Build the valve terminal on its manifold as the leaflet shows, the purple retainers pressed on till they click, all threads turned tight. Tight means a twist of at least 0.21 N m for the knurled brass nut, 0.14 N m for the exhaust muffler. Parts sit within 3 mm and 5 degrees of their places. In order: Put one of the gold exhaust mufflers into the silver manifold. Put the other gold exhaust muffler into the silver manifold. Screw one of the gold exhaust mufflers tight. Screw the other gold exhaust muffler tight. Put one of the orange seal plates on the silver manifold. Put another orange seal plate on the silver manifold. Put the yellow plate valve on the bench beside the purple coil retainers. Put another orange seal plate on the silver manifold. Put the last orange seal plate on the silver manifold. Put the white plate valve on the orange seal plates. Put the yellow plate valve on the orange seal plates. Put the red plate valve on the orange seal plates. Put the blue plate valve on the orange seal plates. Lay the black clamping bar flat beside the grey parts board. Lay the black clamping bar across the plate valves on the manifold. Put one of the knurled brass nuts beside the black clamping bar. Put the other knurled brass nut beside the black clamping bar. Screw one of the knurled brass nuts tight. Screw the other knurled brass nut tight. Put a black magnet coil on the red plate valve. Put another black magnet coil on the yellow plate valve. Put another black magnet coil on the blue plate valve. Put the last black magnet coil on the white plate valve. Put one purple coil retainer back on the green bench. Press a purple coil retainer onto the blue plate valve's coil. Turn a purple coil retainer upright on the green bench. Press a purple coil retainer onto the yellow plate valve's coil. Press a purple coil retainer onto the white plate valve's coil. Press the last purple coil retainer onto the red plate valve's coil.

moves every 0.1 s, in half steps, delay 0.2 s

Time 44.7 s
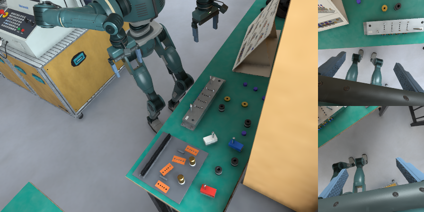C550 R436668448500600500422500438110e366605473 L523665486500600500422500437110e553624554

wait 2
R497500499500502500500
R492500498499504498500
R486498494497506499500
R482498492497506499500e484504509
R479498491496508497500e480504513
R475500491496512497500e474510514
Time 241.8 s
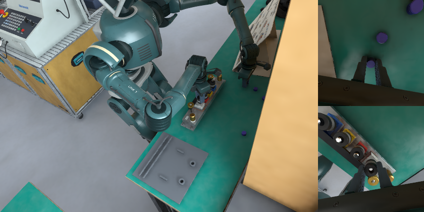C550 R509716434500600500541500409027e471653370 L570739469500600500441500419019e553644531

R500512500
hold
hold
R500504500500502500510
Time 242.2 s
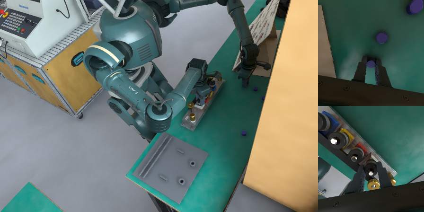C550 R509719434500600500541500409027e471655370 L570739469500600500441500419019e553644531

hold
R500502500500500500500
hold
L500486500
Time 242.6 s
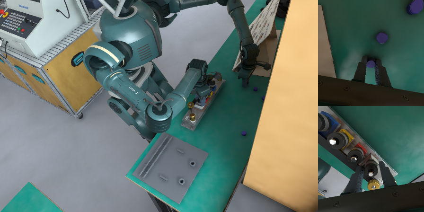C550 R509720434500600500540500409037e471655370 L570739469500600500441500419019e553644531

L500458500
R499486498 L497426499
R499460498500502500500 L496404500
R491440482500510500500 L472404495
R474436455500522500500 L433424486
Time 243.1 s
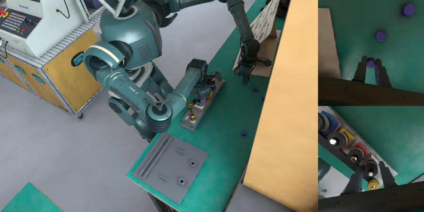C550 R509719434500600500541500409037e470655370 L570731469501600500441500419019e553640534

R457446425500532500503 L402448478e495462496
R448460408500540500500 L388468474e498468483
R444474401500542500500 L386478473e499476469
R443480399501542502500 L386482473e500480462
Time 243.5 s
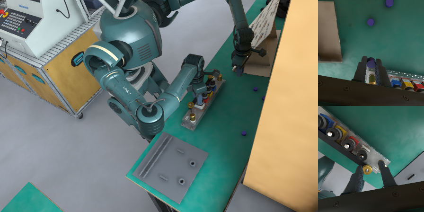C550 R504707426500600500528500404038e463648363 L558715467501600500441500419019e552631536

R447482406501536502500 L392484476
R454484418500530500500 L405486480
R468490445498520501500 L435490485
R485496472498510501500 L469496494
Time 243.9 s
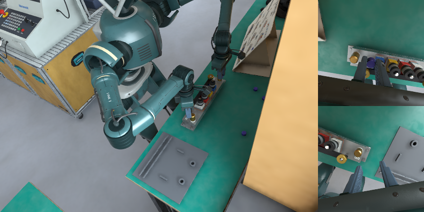C550 R493702405500600501499501400040e439645352 L535710461501600500441501419019e551626529

hold
hold
hold
L501510497
